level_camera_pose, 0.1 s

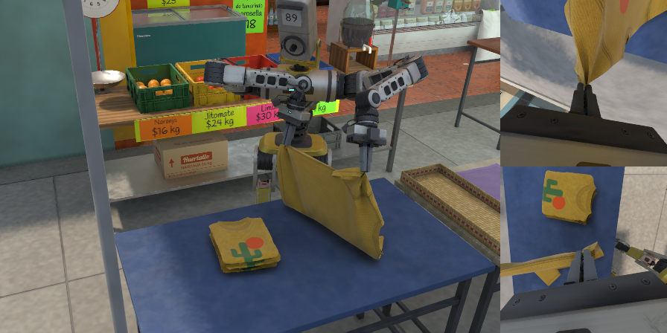R 142 758 1562, -21 96 -21, -63 3 78, 3. L 355 705 1285, -6 79 -61, 94 26 24, 3. Base. Camera 1091, 1 48 88, 100 -2 0
R536690641479596479437503578003 L589676571494579439594526524003 B500500500

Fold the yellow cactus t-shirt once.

R534684639477594475432503574000 L593670574496576435591529529003
